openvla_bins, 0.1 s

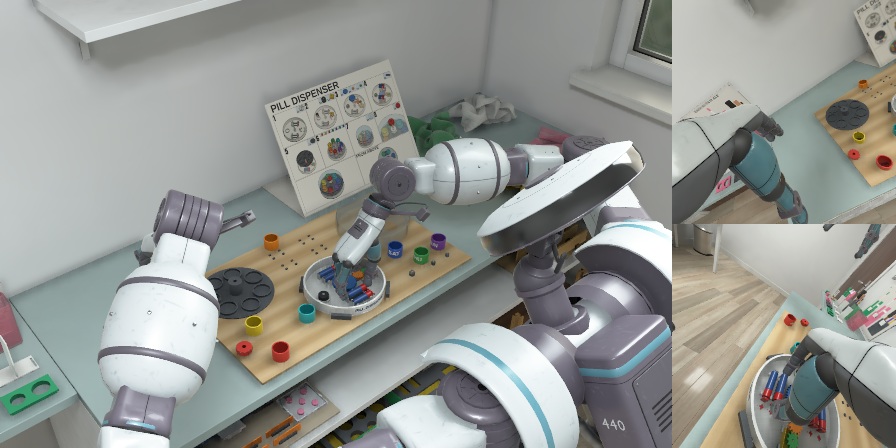R 44 137 1673, 0 81 59, -77 38 -51, 30, tips 21 24 153, 22 92 155, 9 56 79. L -267 117 1289, 0 80 59, 65 45 -61, 119, tips 22 14 152, 30 -130 154, 6 -130 154. Base. Camera 1147, 0 -80 -59

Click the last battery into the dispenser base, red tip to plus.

128 128 128 128 128 128 66 128 128 128 128 128 128 128 128 128 128 128 128 128 128 128 255 128 128 128 128 128 128 128 128 128 128 128 128
